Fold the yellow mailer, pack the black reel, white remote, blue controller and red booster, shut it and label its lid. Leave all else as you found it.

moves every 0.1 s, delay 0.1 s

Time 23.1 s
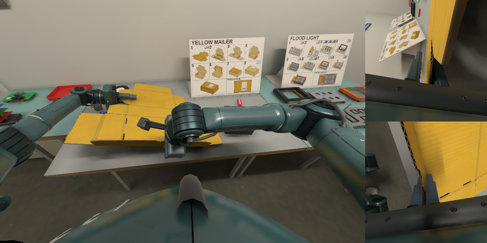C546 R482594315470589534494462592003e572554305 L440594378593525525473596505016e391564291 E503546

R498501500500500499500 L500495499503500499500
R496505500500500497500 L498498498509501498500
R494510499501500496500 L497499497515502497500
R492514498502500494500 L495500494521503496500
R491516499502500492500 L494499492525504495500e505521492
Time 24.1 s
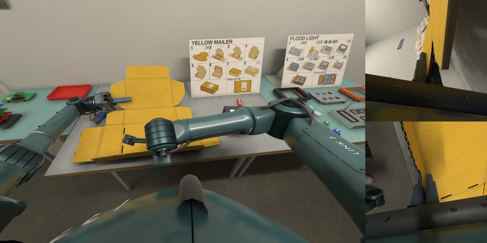C546 R476605314487592536486462591003e556555307 L436592373597504526483583553003e392576285 E503546

R496507506494501496500 L497504490512501498500
R497504509490501498500 L500503494506502499500
R497504511489501498522
R497506513489502498500
R498507512489502498533
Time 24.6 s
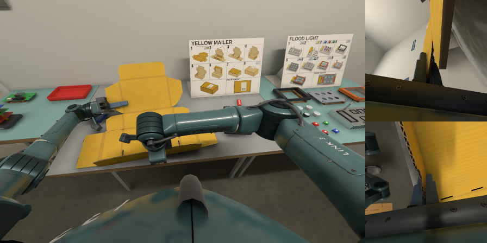C546 R474609315496597523481477595008e551556307 L434593369597494525486568572003e394580283 E503546

R499507510489501498500
R499508508490500498525 L501500498
R499510507492500499500 L501499497501501500500
R499510507494500499517 L501498496504501500500
R500510507496500499500 L502494491510501501500
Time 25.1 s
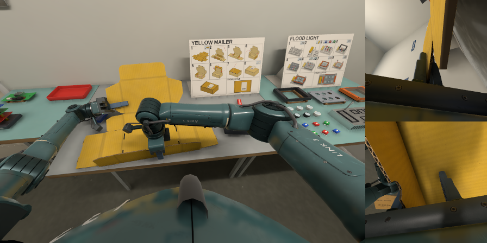C546 R473612320499600505482495598051e548557306 L434593368597494525486568572003e394581283 E503546

R500510507497501499506 L503490486516501502500
R500509505498501499500 L503486480522500503500
R501509504 L504486476526501504500
L505489474528501504500
L505492473528501504500
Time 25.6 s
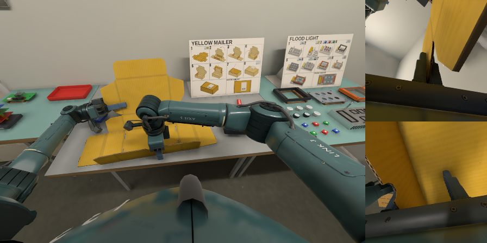C546 R472613321500600501482499598063e546557306 L435588361597493523482541590003e389584274 E503546

L504496474527502504500
L504500478526502504500
L502502483521501503500e496504488
L501503488514501501500
L500503494507502500500
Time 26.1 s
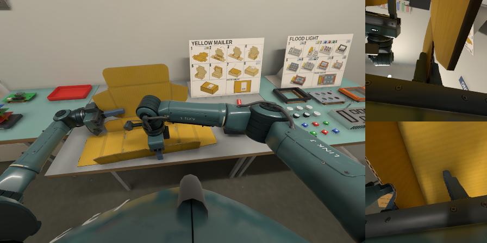C546 R472613321500600501482499598063e546557307 L438585349598492519481494598003e386587264 E503546

hold
hold
hold
R503500501
R504490500
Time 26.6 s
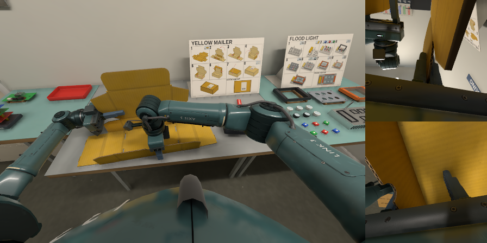C546 R472613321500600501482499598064e546557306 L438585347598492518481487597003e385587262 E503546

R506472498
R507457494
R511456496500501503500 L500503500499500500500
R516463501500503506500
R525477510499506513500e542503498
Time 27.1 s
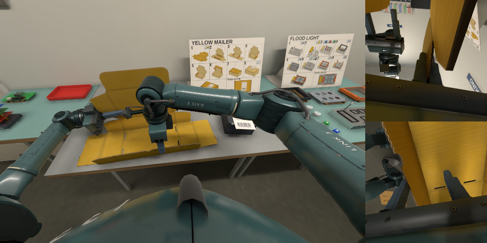C546 R476598319499600500483500598065e550551308 L438585347598491517482487597003e386587262 E503546

R534491518498509519488e560517490
R541501525498511523500
R543504527498511524477
R541507529499511524500
R538510532499511521465
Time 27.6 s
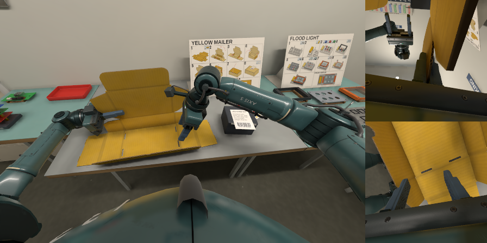C546 R496593331462593501501499600065e580558301 L438585347598491517482487597003e385587262 E503546

R531514536500511516500
R525517540501512512460
R520518539501511508467
R516517535501509506462
R510511524501506503500
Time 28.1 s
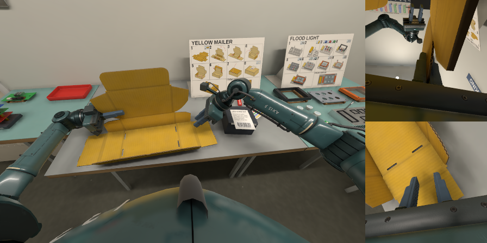C546 R510600350442581512521500598025e594566290 L438585347598491517482487597003e385587262 E503546

R505506512500503502500
R501501504
R500501501500501500500
hold
hold
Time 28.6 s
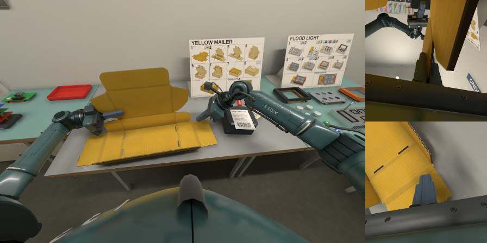C546 R512602355440579515526501597000e593568290 L438585347598491517482487597003e385587262 E503546

R498501507500500499500
R494501516500500498500
R488502525499499498500
R483505529
R477509522501500503500
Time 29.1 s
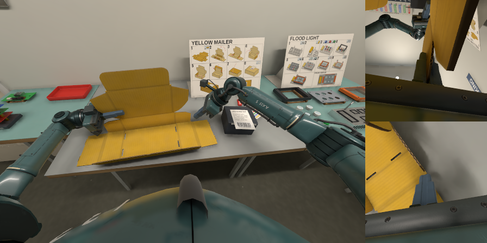C546 R509603362442580514525501597000e588567294 L438585347598491517482487597003e385587262 E503546

R474512510503500507500
R478513493503501510500
R484511479503502509500
R490507468502503507500
R491503462501504505500
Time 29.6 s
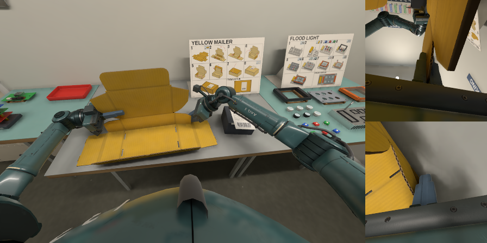C546 R498608361433572518527500596000e582572294 L438585346598492517482487597003e385587262 E503546

R484501464501504503500
R475500470501504502500
R465499481500504501500
R461500491500504501500
R461499503501504502500
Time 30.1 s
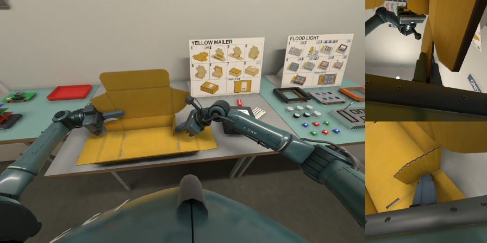C546 R487609346432569524534500594000e586578289 L438585346598491516483487598003e386587263 E503546

R466500511501504502500
R474500515500503501500
R483500514500502500500
R491498507
R498496500500499498500 L503503500
